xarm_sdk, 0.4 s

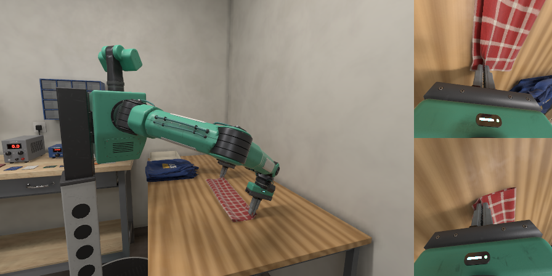R 509 -460 27, -33 10 -94, -88 33 34, 3. L 675 -29 27, -33 10 -94, -88 32 34, 3. Base. Camera -98 -1018 477, 54 83 -15, 84 -55 1
right.set_servo_cartesian([509.3, -460.2, 27.3, 160.0, -0.9, -109.9])
right.set_gripper_position(21)
left.set_servo_cartesian([674.5, -28.7, 27.1, 159.9, -0.9, -109.5])
left.set_gripper_position(27)
base.move(0.0, 0.0, 0.0)

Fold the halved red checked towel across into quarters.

right.set_servo_cartesian([511.1, -460.8, 27.3, 160.7, -0.7, -109.9])
right.set_gripper_position(153)
left.set_servo_cartesian([676.1, -29.3, 27.4, 160.6, -0.8, -109.5])
left.set_gripper_position(152)
base.move(0.2, -0.1, 0.0)
